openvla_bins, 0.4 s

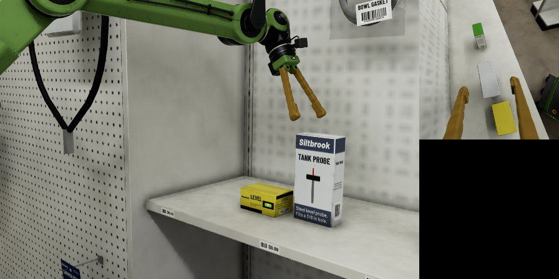R 247 -64 1114, 33 91 -24, -73 9 -67, 96. Camera 373, 0 -99 -15

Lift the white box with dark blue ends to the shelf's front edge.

130 129 131 129 127 129 255
